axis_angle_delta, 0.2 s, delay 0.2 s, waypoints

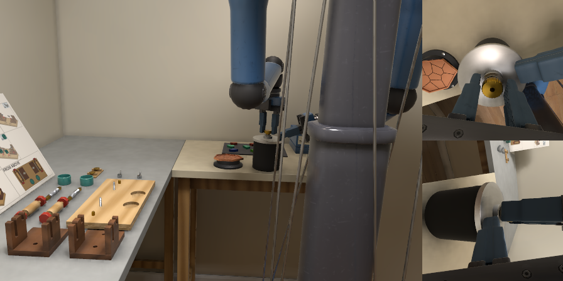R 411 31 125, -1 94 -34, 0 34 94, 0. L 412 81 142, 0 0 -100, -57 -82 0, 35. Base. Camera -934 331 409, 97 -3 -22, -3 -100 3

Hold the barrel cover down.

right position: 0.0 0.0 -0.7; rotation: -1.00 -0.01 0.10 0.2
left position: 0.0 0.1 -0.1; rotation: 0.02 -0.05 -1.00 0.1
base: 0.0 0.0 0.0
